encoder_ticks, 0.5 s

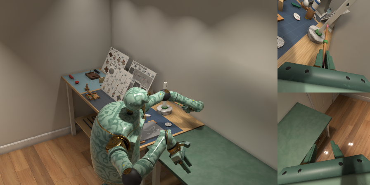R joints 122 64 -83 132 113 -108 104, 486 -254 312, 61 -1 -79, -2 -100 -1, 46. L joints 103 68 -119 59 97 -129 24, 368 749 139, -58 69 -43, 48 72 51, 9. Torso joints 249. Base. Camera 529 -1589 1368, -20 88 -43, 97 23 0
3435,2774,1099,3553,3332,820,3229,46,3215,2820,696,2720,3150,583,2322,9,249,0,0,2048

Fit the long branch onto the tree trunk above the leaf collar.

3436,2773,1099,3553,3332,819,3230,46,3218,2839,697,2733,3137,588,2317,0,249,0,0,2048
